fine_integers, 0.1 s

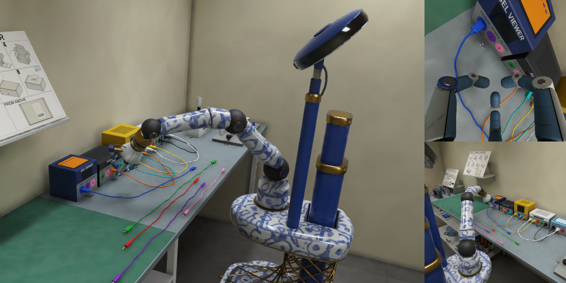R 618 381 905, 59 -5 -80, 29 -92 27, 23, tips 0 -20 133, 17 10 133, -17 10 133. Base. Camera -186 1665 1573, 30 -90 -33, -94 -34 8
61778,38060,90533,27818,5437,9004,2329,0,-1955,13262,1675,976,13290,-1729,1005,13264,0,0,0

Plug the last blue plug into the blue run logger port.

61773,38131,90503,27814,5443,9001,2351,0,-1992,13260,1646,972,13282,-1655,959,13250,0,-2728,3
